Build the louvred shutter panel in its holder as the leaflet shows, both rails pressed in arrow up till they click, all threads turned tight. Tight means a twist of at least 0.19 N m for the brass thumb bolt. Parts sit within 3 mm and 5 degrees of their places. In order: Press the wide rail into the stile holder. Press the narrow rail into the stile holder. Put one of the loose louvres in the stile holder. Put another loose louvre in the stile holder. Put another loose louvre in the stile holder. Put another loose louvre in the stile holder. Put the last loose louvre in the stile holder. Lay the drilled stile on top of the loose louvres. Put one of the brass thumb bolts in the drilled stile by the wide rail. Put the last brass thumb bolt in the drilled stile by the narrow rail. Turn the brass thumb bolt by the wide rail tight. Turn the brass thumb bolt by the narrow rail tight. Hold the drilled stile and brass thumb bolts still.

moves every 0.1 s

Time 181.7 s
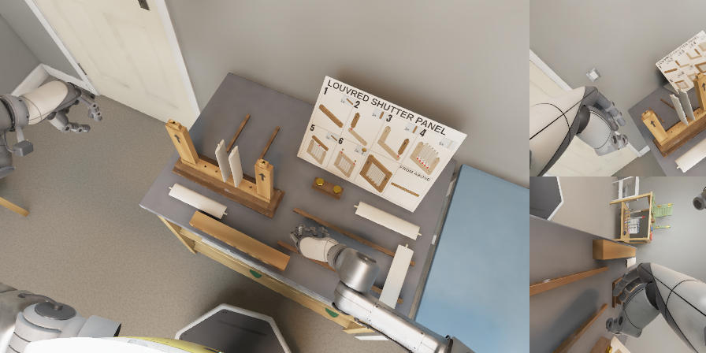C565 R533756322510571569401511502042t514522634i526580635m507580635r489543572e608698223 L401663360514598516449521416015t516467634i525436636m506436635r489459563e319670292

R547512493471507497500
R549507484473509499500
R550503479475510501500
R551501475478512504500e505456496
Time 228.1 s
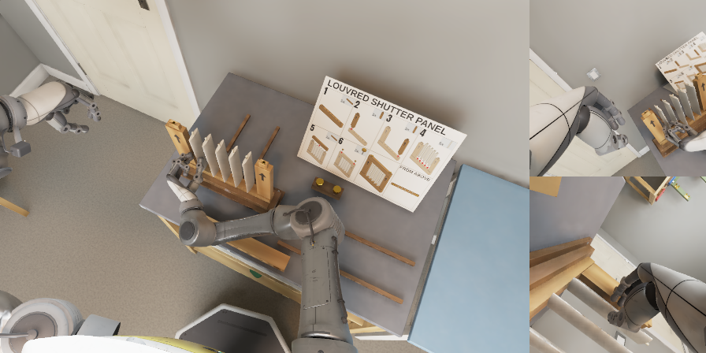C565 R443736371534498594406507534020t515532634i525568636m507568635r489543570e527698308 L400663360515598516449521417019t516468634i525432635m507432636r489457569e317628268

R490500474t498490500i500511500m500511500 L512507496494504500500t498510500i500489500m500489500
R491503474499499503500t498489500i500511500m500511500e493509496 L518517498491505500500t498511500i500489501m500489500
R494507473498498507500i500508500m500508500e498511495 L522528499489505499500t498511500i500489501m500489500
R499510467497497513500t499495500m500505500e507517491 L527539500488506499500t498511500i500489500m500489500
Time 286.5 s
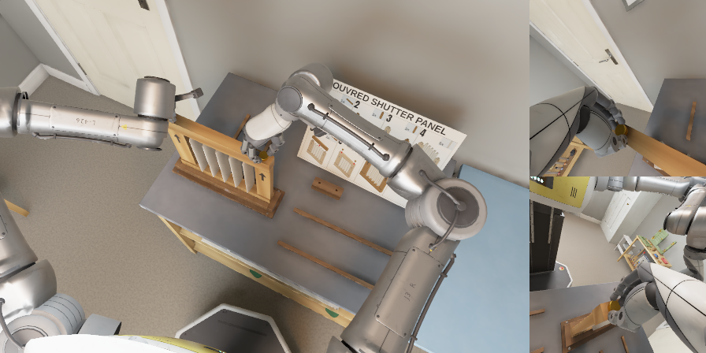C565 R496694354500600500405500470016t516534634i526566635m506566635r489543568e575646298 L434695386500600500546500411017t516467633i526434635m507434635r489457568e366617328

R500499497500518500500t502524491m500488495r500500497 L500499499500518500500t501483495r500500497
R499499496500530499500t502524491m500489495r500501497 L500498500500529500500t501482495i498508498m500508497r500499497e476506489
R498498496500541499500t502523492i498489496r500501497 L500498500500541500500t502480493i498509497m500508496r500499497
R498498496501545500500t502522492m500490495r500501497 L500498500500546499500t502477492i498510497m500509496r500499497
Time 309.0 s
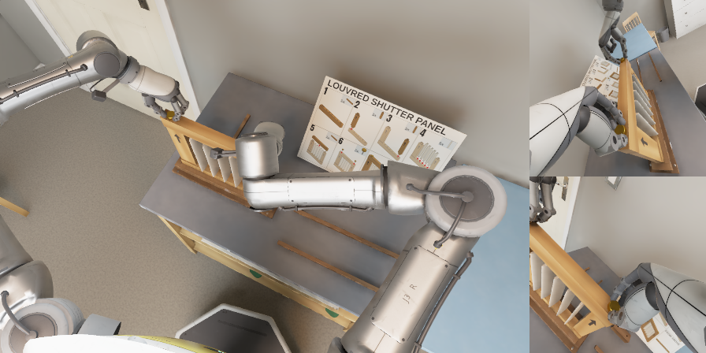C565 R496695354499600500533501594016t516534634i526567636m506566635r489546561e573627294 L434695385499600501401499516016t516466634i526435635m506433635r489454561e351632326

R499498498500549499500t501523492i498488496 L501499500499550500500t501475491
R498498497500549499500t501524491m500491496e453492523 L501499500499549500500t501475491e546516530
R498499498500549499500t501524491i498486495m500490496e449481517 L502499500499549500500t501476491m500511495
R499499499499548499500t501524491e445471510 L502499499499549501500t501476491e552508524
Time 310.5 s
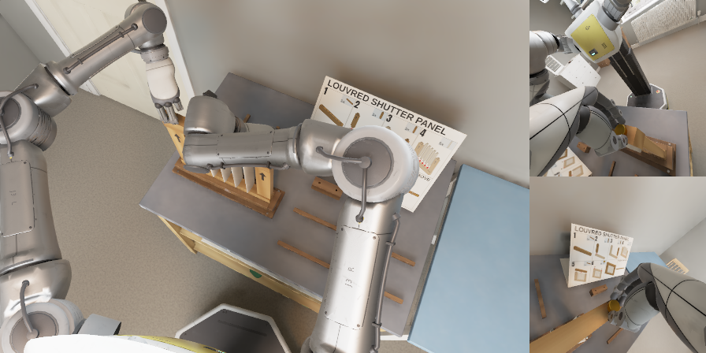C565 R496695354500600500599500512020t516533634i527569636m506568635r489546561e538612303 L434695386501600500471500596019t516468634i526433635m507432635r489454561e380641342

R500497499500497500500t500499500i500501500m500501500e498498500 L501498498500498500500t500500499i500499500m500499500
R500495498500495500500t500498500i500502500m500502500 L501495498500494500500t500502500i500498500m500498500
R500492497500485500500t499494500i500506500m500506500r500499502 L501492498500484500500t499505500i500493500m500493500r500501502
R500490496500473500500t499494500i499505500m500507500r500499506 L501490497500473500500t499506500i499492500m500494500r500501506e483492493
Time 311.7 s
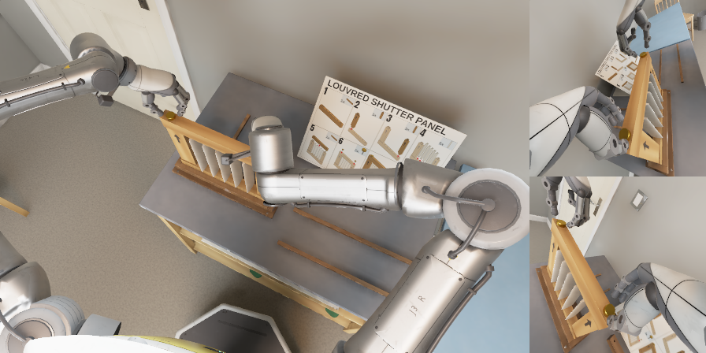C565 R496691354502600499495501600033t515526634i526576636m506576635r489544571e575615286 L435691385498600499403498477034t515474634i526425635m507425635r489456571e349624321

R499498502500459502500e516504488 L501498500502460499500e498479487
R499499499500461502500 L500498500501461499500
R498500496500462501500 L499497502501462499500
R499500495500463501500e504510503 L498498502502462500500
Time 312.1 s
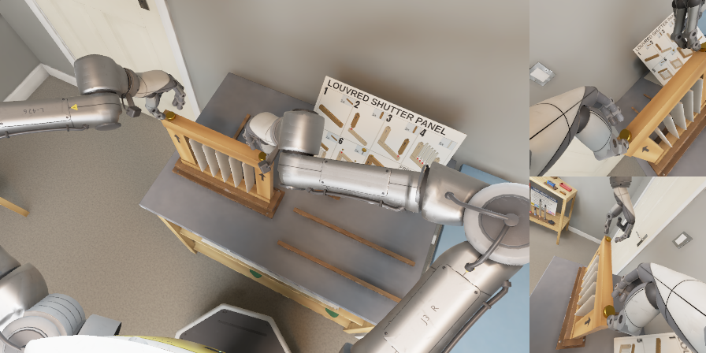C565 R495690354501600500433501574033t515526634i526576636m506576635r489544571e579615282 L435690386500600499438499421034t515474634i526425635m507425635r489456571e348618317

R499499496500462501500e510536511 L498500500502461500500e509504510
R501500497499461501500e511558519 L499501497501460500500
R504501498498457501500e501560525 L501501497500457500500
R505501500498451500500 L502500497500451501500
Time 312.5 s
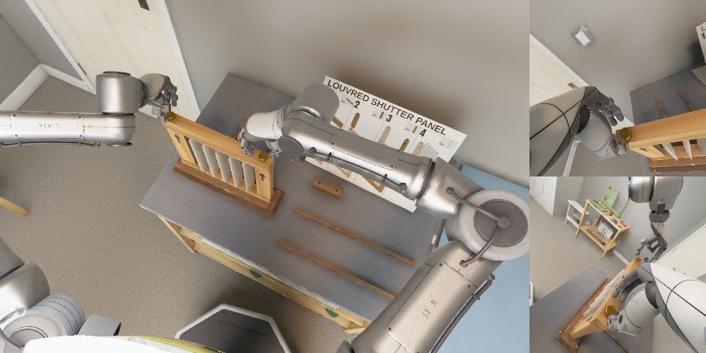C565 R495691354501600501403501522033t515526634i526576636m506576635r489544571e582634289 L434691386501600499495499400034t515474634i526425635m507425635r489456571e354617321

R503504501499454501500 L501503497501454501500
R500508501499464501500 L501507498501464502500
R499508499499478500500 L500508498500478502500
R500506498499491499500 L500505498500491501500
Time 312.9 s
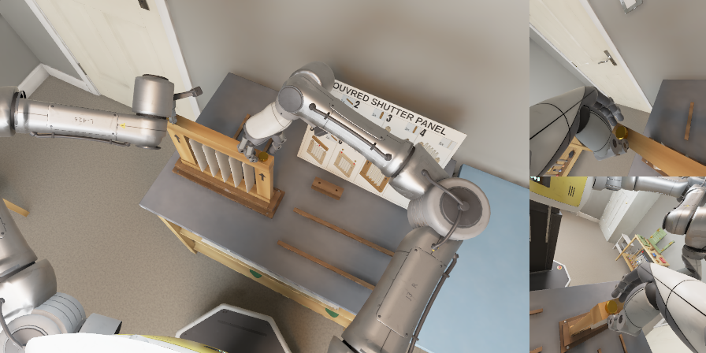C565 R496694355499600501405500469033t515526634i526576636m506576635r489544571e575645298 L434694386501600500547500412034t515474634i526425635m507425635r489456571e367616328

R500503498 L500502498
L501500498e506499502
Re496499503
hold
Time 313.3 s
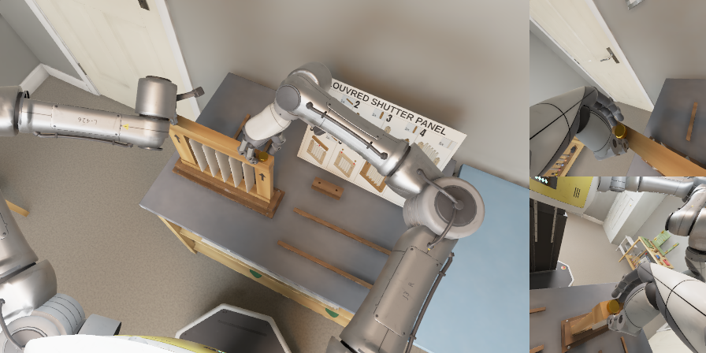C565 R496694355500600500406500467033t515526634i526576636m506576635r489544571e574645299 L434695386500600500549500413034t515474634i526425635m507425635r489456571e368616329

hold
hold
hold
R500499497 L500498498
R500498497 L500498497
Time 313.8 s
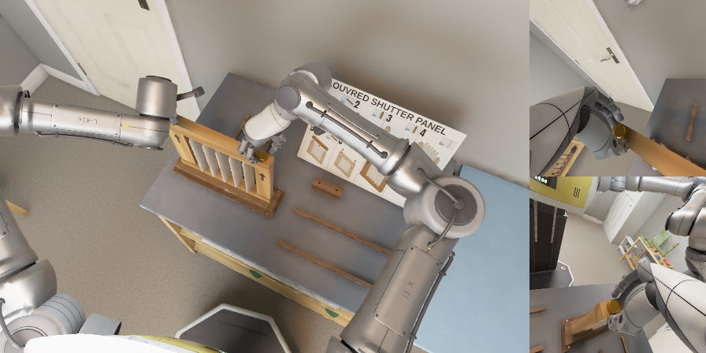C565 R496694355500600500406500467033t515526634i526576636m506576635r489544571e574645299 L434695386500600500548500413034t515474634i526425635m507425635r489456571e368615329

hold
L500498498
hold
L500499499
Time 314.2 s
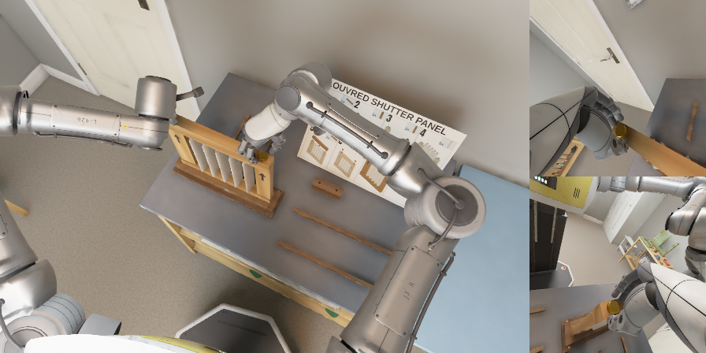C565 R496694354500600500405500467033t515526634i526576636m506576635r489544571e574645298 L434694385500600500549500413034t515474634i526425635m507425635r489456571e368615328

Rt500502500i500497500m500498500 Lt500499500i500501500m500502500
R500500498t501505500i500494500m500495500 Lt501496500i500504500m500505500
Ri500494500 L500500499m500505500
R500500498t501504500i500494500m500495500 Li500504500m500505500
Rt501503500i500494499m500495500 Lt500497500i500504500m500505500
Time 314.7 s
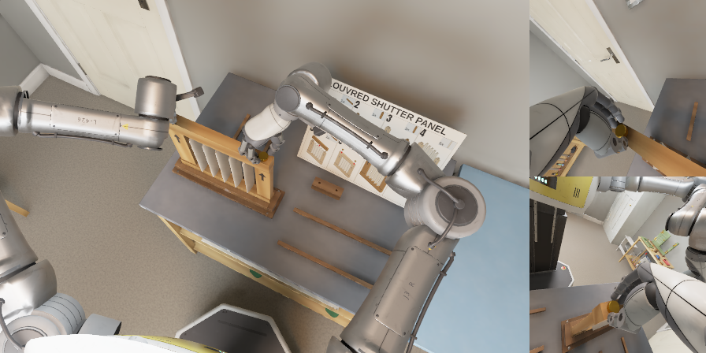C565 R496694354500600500405500467023t515531634i526569636m506571635r489544571e574645298 L434695386500600500548500413025t515471634i526429635m507430635r489456571e368616329

Rt501503500i500494499m500495500 L501499498500501500500i500504500m500505500
R500500498500501500500t500499500i500499500m500495500 Lt500497500i500504500m500505500
Rm500495500 Lt501497500i500504500m500500499
R501500499500501500500t501510498i499495499m500497499 L501500498500501500500t500501500i500504500m500500499
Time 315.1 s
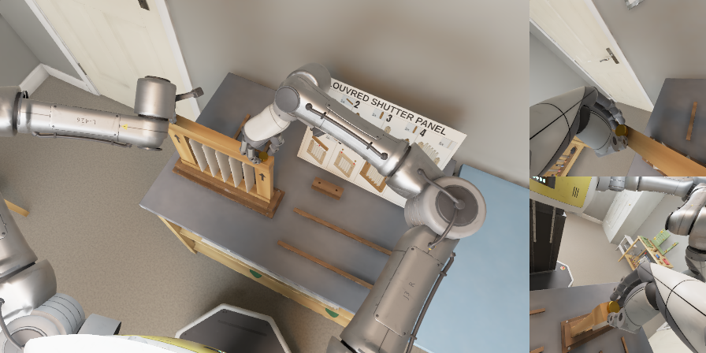C565 R496695354500600500405500468020t515530634i526567636m506566636r489544571e574645298 L434695385500600500548500412020t515469634i526433635m507433636r489456571e367616328

R501499499500502500500t503524493i498489496m500492496r500500497 L501500498500502500500t500499500i499500500m500503499
R501499498500506500500t503528490i498487495m500490494 L500499499500506500500t501486496i498506498m499511497r500500499
R500499497500513500500t503526491r500500497 L500499498500513500500t503473491i497512495m499515494r500500497
R499498497500522500500t503526491i497486495m499489495r500500497e513491488 L500498498500522500500t504466486i498516494m499517492
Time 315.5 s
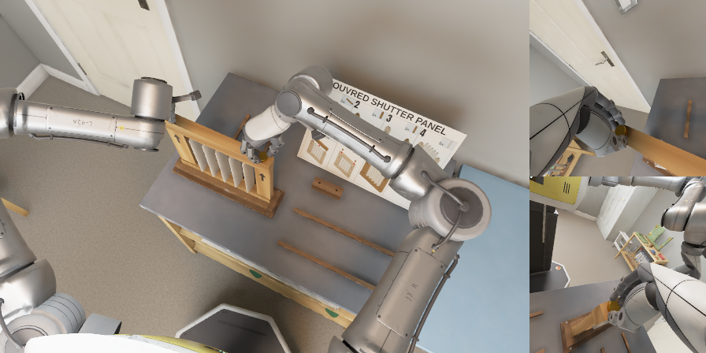C565 R496695354500600500403500475016t516533634i526566635m507565635r489544568e576644297 L434695386500600500541500409018t516468634i525434635m507434635r489456570e364616327

R498497496500536500500t503527490i497485495m499488495r500500497 L500497499500536500500t504466486i498516494m499517492r500500497
R497497496501546500500t503531488i497483494m499486494r500500497 L500496500500546500500t504466485m499518491r500500497e466509482
R497496496501547501500t504535485i497482493m500485493r500501497e511462477 L500496501501546499500t503466485r500500497e472506483
R497496498501544501500t504537484i496482493r500501497e503462483 L501495502501544498500t504465485r500500497
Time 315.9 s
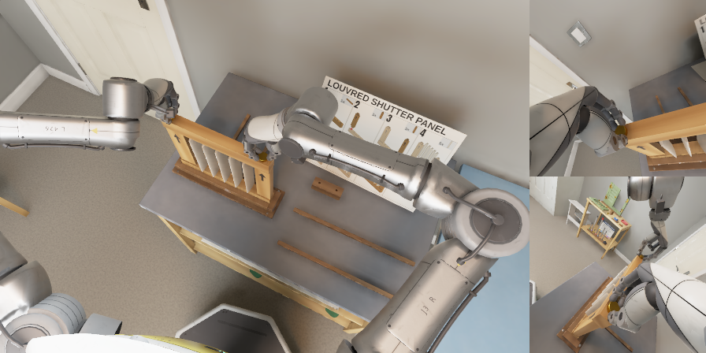C565 R496695354502600499405502531016t516533634i527565635m506564635r489544565e583632287 L434695385499600499486499401016t516467634i526436634m506435635r489456566e352619320

R498496499501541501500t504537483r500501497e497470490 L502495502500541499500t504465485m499517492r500499497
R499496500501539501500t504537483i496483493e496481495 L503496500501540499500t504464485r500499497
R500496500502538501500t504537484m499485492r500501498e495495502 L504496498501539499500t504464484i497513495r500499497
R500497499502538501500t504537484e494502507 L503497497500537499500t504464485e502506505
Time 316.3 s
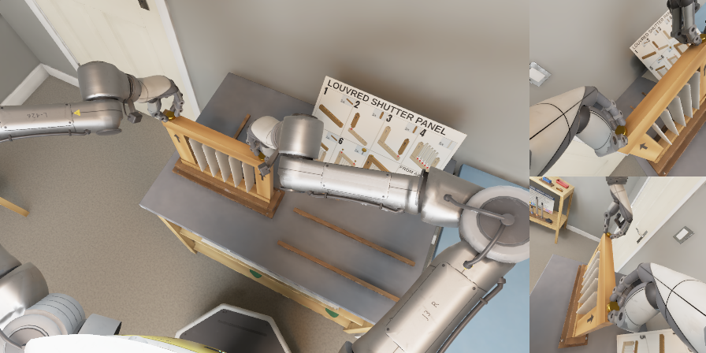C565 R496694355501600499446501584015t516533634i526565635m507565635r489545561e582623284 L434695386499600500426499433015t516468634i526437634m506435635r489455562e348619317

R500497498501537501500t504536484r500502499 L503497497500537499500t503464485r500499498e500523512
R500498497501538500500t504536484 L502497496500539499500t503465484r499498499e500535517
R499498497501544500500t504536484 L501498496499544499500t503465484e509536523
R499498496500550500500t504536484 L501498497499550500500t503465484m500517491
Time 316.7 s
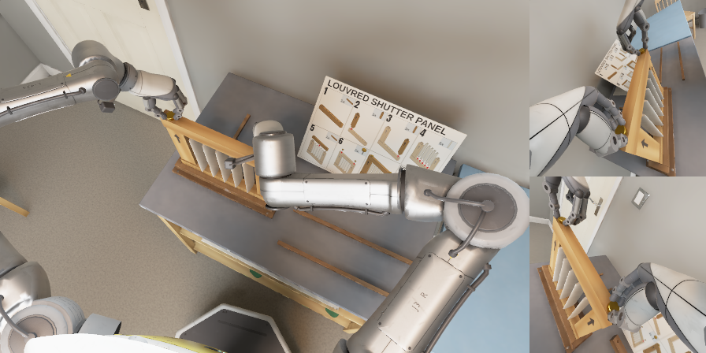C565 R496695354499600500504500600015t516533634i527565636m507565635r489547560e575622290 L434695385499600501401499486015t516467634i525436635m506435635r489453560e348631323

R499498496500552499500t504536484e453488527 L501498499499553500500t503465485
R498498497500552499500t504536484e449487525 L501498500498552500500t503466485i498515494m499518491
R498499498500553499500t504535484i496481492m498483491 L501499500498552500500t502466485
R498499498500551499500t504535484 L501499499499551501500t502466485i497515494e552514529
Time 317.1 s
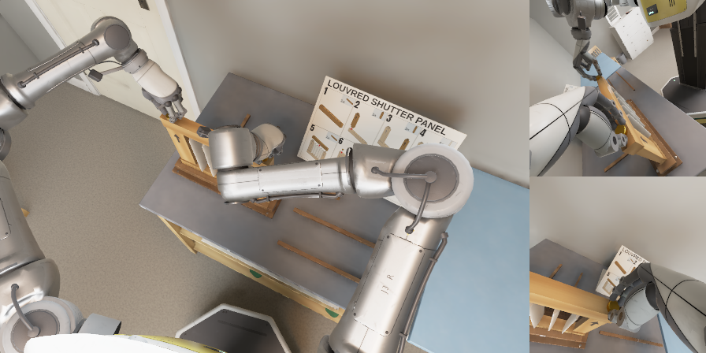C565 R496695354499600500566501575015t516534634i527566636m507566635r489547560e556618300 L434695386500600501415500552015t516466634i526436635m506435636r488453560e363640335

R498499498499544499500t504534485e457496515 L502499499499545501500t502467485
R499499499499536499500t504533485i493479492m501485493e459487508 L503499499499537501500t502467486e543502516
R500499499499527499500t504533486m501484492e465483502 L502499499500526501500t502467486
R501499499500518499500t504532486m501482491e474487500 L502499498500517502500t501468486i497517493
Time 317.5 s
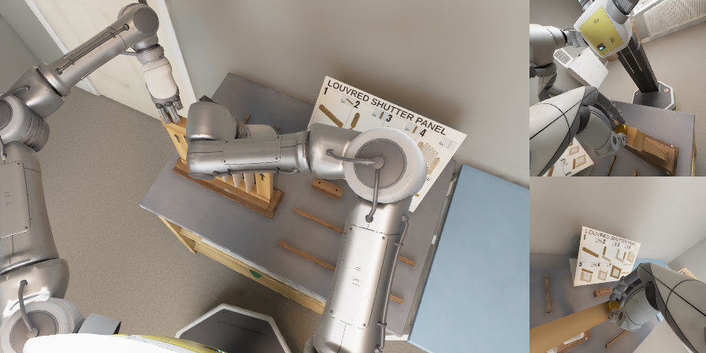C565 R495694354499600500598501520014t516536633i527567636m506566635r489547560e540612303 L434695386502600500463501593015t516465633i526434635m505435635r488453560e377641341

R501500499500510499500t504532486 L502499498500510502500t501468486i497518493
Rt504533485 Lt501468486i497519493
Rt504533486 Lt501468487
Rt504533486 L501499498t501468487
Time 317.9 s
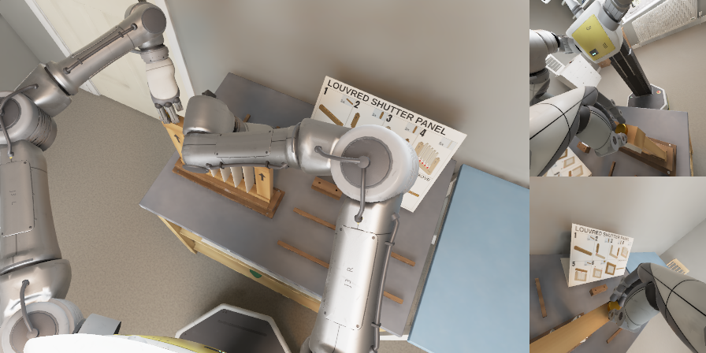C565 R496694354500600500599500512015t516535634i526566636m506566635r489547560e537610303 L434695386501600500470501596014t516465633i526433635m504436635r488453560e380641342

Rt504533486 Lt500468487
Rt503533486 Lt500468486m501517491
Rt503533486 Lt500468486
Rt503533486 Lt500468486
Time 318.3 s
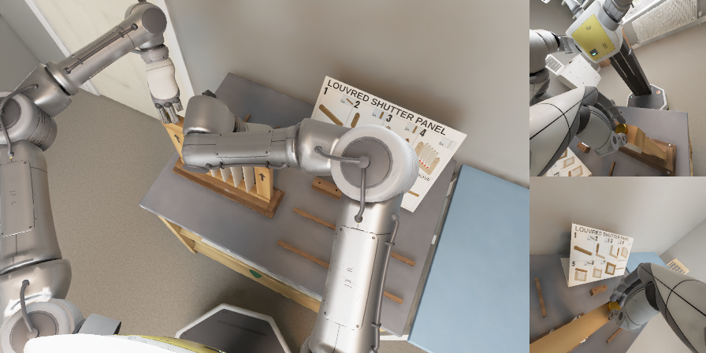C565 R496694354500600500599500512015t516535634i526566636m506566635r489547560e537610303 L434695386500600500470500596015t516465633i526433635m505436635r488453560e380641342

Rt503533486i496480492 Lt500468486
Rt503533486 L502500498t500468487
Rt503533486 Lt499468487
Rt503533486 Lt499468486
Rt503533486 Lt499468486
Rt503531487i496481492m499482491 Lt499470487i496518493
Rt501516495i498491497m500491496 Lt499485495i498509497m501508496
Rt500499500i499500500m501500500 L501499498t500501500i501500500m500501500
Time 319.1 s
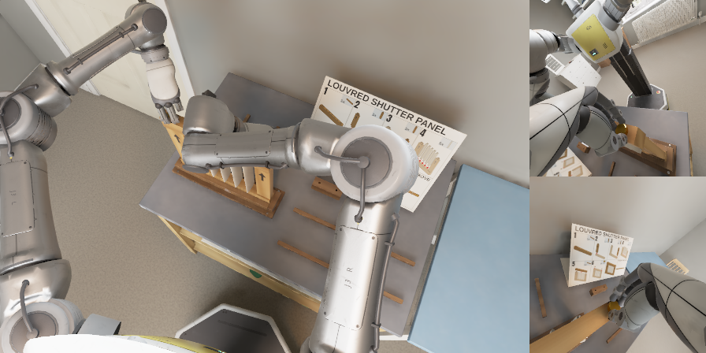C565 R496694354500600500599500512015t516535634i527566636m506566635r489547560e537610303 L434695386500600500470500596015t516466633i526433635m505436635r488453560e380641342

Ri500501500m501501500 Li501500500m500499500
Li500499500
Rt500500499i500501500m500501500 Lt500499500m500498500
Rm500502500 Lt500501500i499498500m500498500
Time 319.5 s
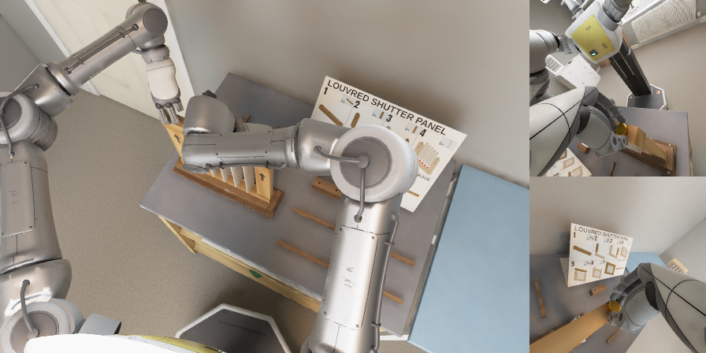C565 R496695354500600500599500512020t516532634i527568636m507569636r489547560e537611303 L434695386500600500471500596019t516468634i527431636m505434635r488453560e380641342

R501499499t499496500i499505500m499505500r500499501 Lt499504500i500495500m500493500r500501501
Rt499492501i499510499m500509500r500498505 Lt499507500i499492500m501488500r500502505
Ri499508499m500506500r500497507 Li499495500m501488500r501503507
Rt499497500i500503499m500502499r500497507 Lt500502500m502491500r501502507
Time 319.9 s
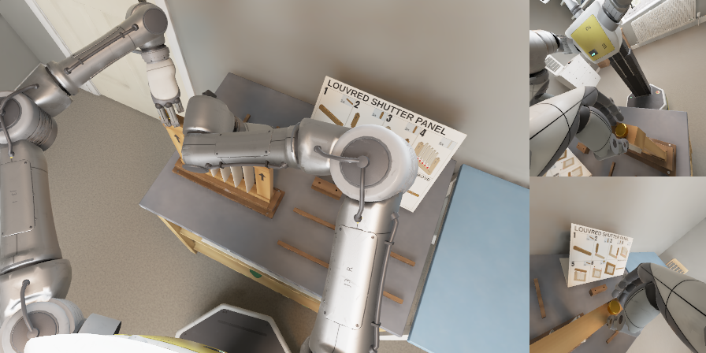C565 R496695354500600500599500512035t514525634i526577635m507576636r489544566e537611303 L434695386500600500471500596035t514474634i526424636m506423635r489456566e380641342

Ri500499500m500499500r500499506 Lr500501506
Rt500501500 Lm501501500r500500504
Lm500504500
R500498498500499500500r500500501 Lm500505500
